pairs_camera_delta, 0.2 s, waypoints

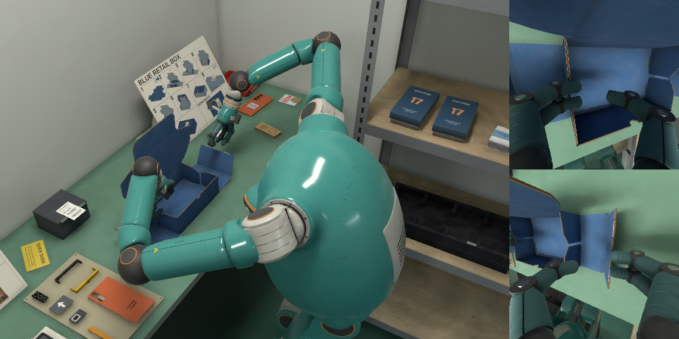R -131 -83 1827, -36 87 34, 37 -20 91, 40, tips 0 -29 129, 12 28 130, -12 28 130. L -284 107 1660, 4 46 89, 53 -76 37, 31, tips 0 25 130, 12 -24 131, -12 -23 131. Base. Camera 1201, -1 -78 -63

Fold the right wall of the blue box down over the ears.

R: position x=+8 y=+12 z=+31 rotation rx=-4.1 ry=-2.4 rz=+1.0 grip=+2 thumb thumb_x=+0 thumb_y=-1 thumb_z=+0 index index_x=+0 index_y=+1 index_z=+0 middle middle_x=+0 middle_y=+1 middle_z=+0 | L: position x=+0 y=+12 z=+8 rotation rx=+0.2 ry=+0.7 rz=-1.3 grip=+9 thumb thumb_x=+0 thumb_y=+1 thumb_z=+0 index index_x=+0 index_y=-12 index_z=+6 middle middle_x=+0 middle_y=-6 middle_z=+3
